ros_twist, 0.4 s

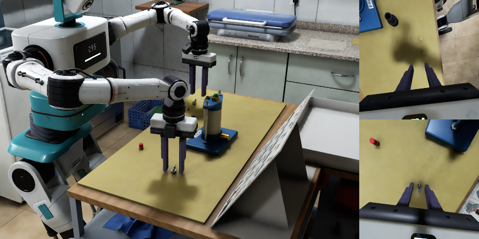R 510 -174 30, 0 0 -100, 99 10 0, 38. L 423 330 80, 0 0 -100, -99 17 0, 39. Base. Camera 912 -1218 713, -31 85 -42, 94 35 1

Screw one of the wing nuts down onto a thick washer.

right_twist: {linear: {x: 0.000, y: 0.001, z: -0.007}, angular: {x: 0.00, y: 0.00, z: 0.00}}
right_gripper: {position: 0.000}
left_twist: {linear: {x: 0.000, y: 0.000, z: 0.000}, angular: {x: 0.00, y: 0.00, z: 0.00}}
left_gripper: {position: 0.039}
cmd_vel: {linear: {x: 0.000, y: 0.000}, angular: {z: 0.000}}
